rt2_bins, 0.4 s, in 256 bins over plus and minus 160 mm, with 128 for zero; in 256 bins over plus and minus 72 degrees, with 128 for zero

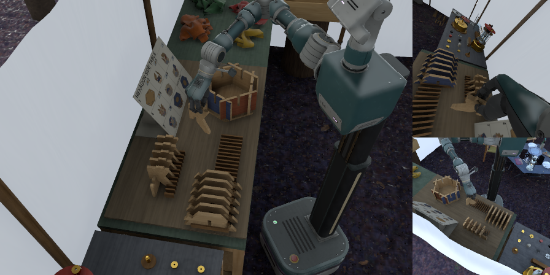R 455 -295 1113, 1 1 -100, 85 52 2, 7, tips 14 35 125, 24 56 126, 7 58 125, -10 42 56, -22 42 51. Base. Camera 739 680 2191, -18 -60 -78, -94 34 -4

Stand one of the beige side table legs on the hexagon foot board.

0 50 84 127 127 128 101 255 128 128 128 128 128 128 128 128 128 128 128 128 128 128 128 128 128 128
